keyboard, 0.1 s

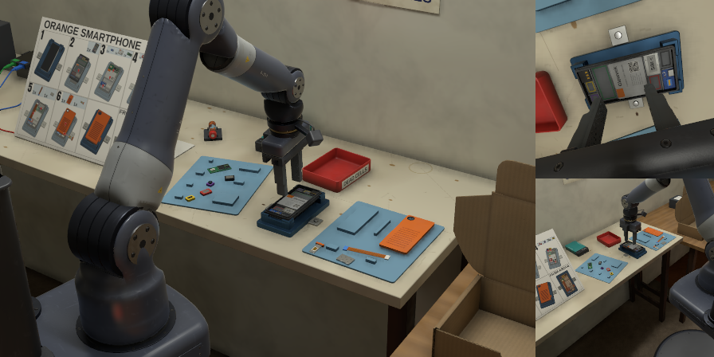R 12 889 1576, 4 100 6, -53 7 -84, 47. Camera 963, -2 49 87, 100 4 0

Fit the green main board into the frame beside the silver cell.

> a12 r4 w17 i5 q4 l3 x14
